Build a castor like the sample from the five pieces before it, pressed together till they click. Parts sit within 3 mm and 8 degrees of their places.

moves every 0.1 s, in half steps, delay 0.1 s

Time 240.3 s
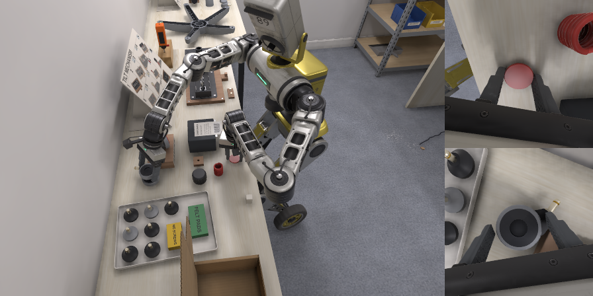C549 R424712405472593476435500576080e467653485 L505724429500600500402500521042e535671363

R492450530 L477462499
R479454550 L455452496
R467454571 L423444489
R461454583e468456578 L399444484
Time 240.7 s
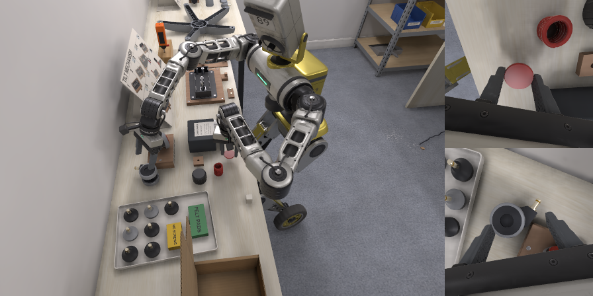C549 R422701413472593476435500576080e463646492 L498715429500600500402500521042e532667364

R462458580 L389452479
R467462571 L386462472
R471468563 L383472469e455478533
R473472554 L382480467
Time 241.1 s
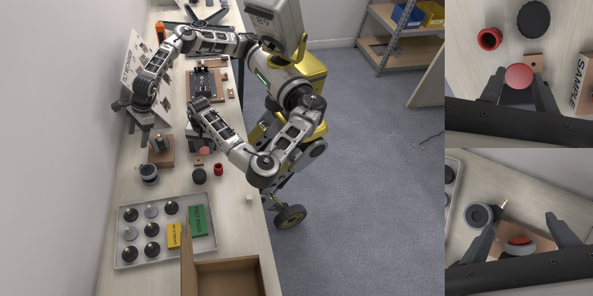C549 R414692430472593476435500576080e457638508 L474705424501600501402501521042e523662370

R477476546 L381488463
R482480540 L382494460
R486482532 L389498459
R489484525 L397504461
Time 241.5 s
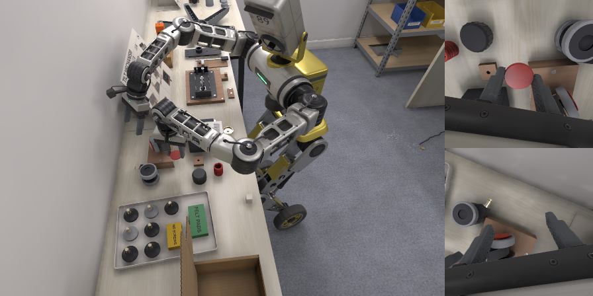C549 R409687440472593476435500576080e455635518 L448702416501600501402501521042e512658380

R492490516 L414510466
R495494511 L432512471
R496494508 L440512472
R496496508 L454512477
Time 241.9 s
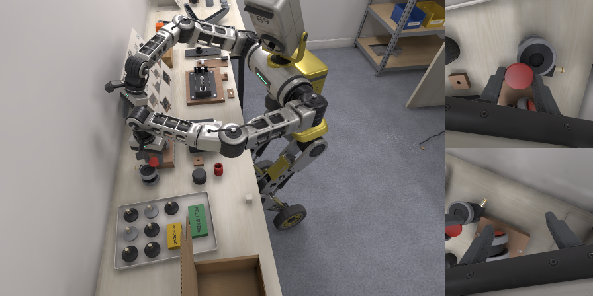C549 R408685443472593476435500576080e455634521 L431703409501600501402501521042e502657394

L471512487
L487508492
hold
L499502498
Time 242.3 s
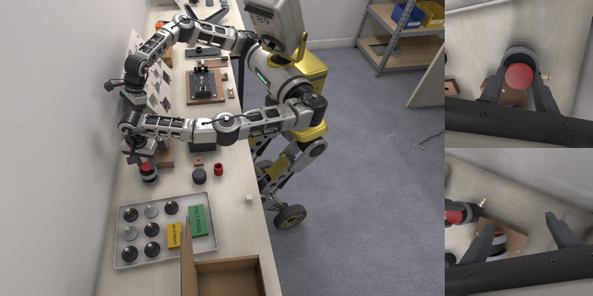C549 R408684444472593476435500576080e455634522 L425705407500600501402500521042e497656405

hold
hold
L499504498
L498512494498498501500
L500514493
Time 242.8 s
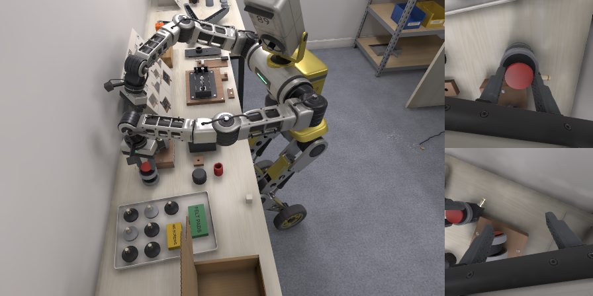C549 R408684444472593476435500576080e455634522 L425705406500600500402500521042e497657406

L502512496
R500498500 L500508500
L500508500
L500508500
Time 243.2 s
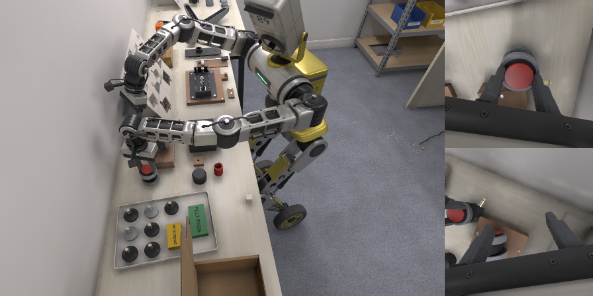C549 R408684444472593476435500576080e455634522 L425708406500600500402500520042e497658404

L500504500
hold
hold
L500504500500500500516
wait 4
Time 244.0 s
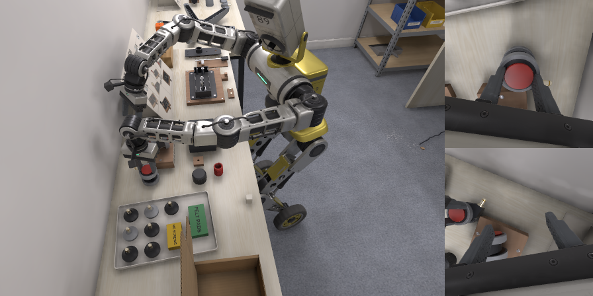C549 R408684444472593476435500576080e455634522 L425709406500600500402500520042e497658405

hold
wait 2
L500502500
L499494498
L499486498
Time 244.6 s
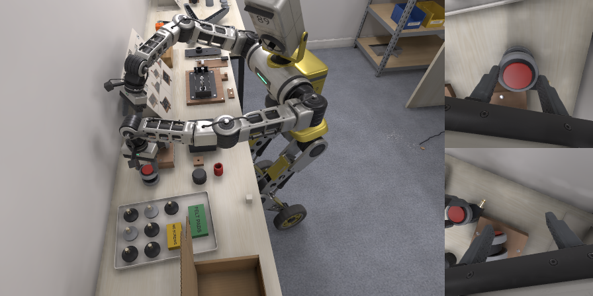C549 R408684444472593476435500576080e455634522 L425708406500600500402500520058e497658405

L500488500
hold
hold
L500498500500500500460
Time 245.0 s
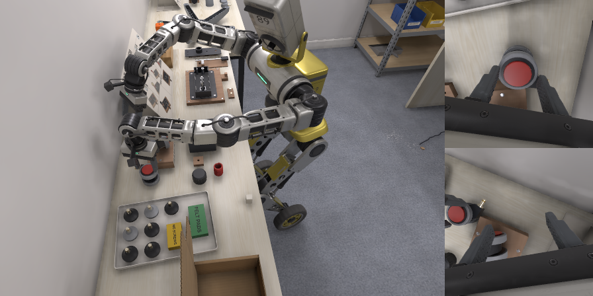C549 R408684444472593476435500576080e455634522 L425707406500600500402500520058e497657405

L500498500500500500460
L500500500500500500460
L500500500500500500490
L500502500
